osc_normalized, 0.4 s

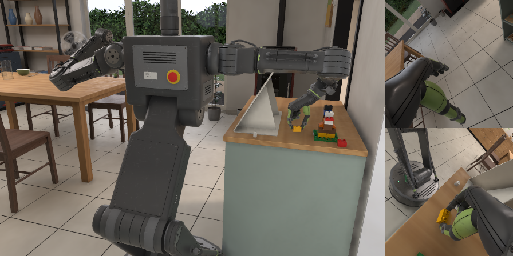R 293 -443 868, 0 0 -100, -26 97 0, 14, tips 15 26 124, 16 66 125, 6 43 65, -10 41 58, -21 41 53. L 387 444 1028, 0 0 -100, -100 0 0, 96, tips 15 12 123, 21 -106 124, 4 -106 125, -13 -107 122, -28 -104 102. Base. Camera -1017 -465 1265, 89 33 -31, 35 -94 0

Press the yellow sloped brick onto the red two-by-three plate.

[0.011, -0.034, 0.125, -0.002, 0.002, -0.450, 1.00, 0.006, 0.001, 0.000, 0.000, 0.000, 0.000, 0.000, 0.011, -0.008, -0.005, 0.009, -0.015, -0.003, 0.008, -0.011, 0.000, 0.000, 0.000, 0.000, 0.000, 0.000, -1.00, 0.000, 0.000, 0.000, 0.000, 0.000, 0.000, 0.000, 0.000, 0.000, 0.000, 0.000, 0.000, 0.000, 0.000, 0.000, 0.000, 0.000, 0.000]
